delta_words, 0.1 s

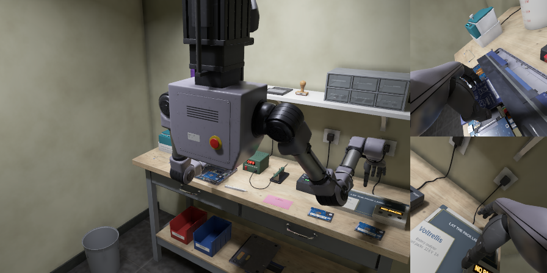R 726 718 1272, 0 100 0, 58 0 81, 96, tips 15 -12 123, 26 105 124, 5 106 125, -16 106 122, -40 102 103. L -45 809 1624, 2 100 2, 79 0 -61, 63, tips 16 -7 125, 24 -85 125, 5 -85 125, -14 -85 121, -35 -79 109. Base. Camera 858, -1 37 93, 100 2 0

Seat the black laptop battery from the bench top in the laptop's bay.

R right 0 tipaway 0 L right 18 down 6 away 10 ccw 1 close 15t503463493i498520497m500511499r500505501l500500500 B500500500
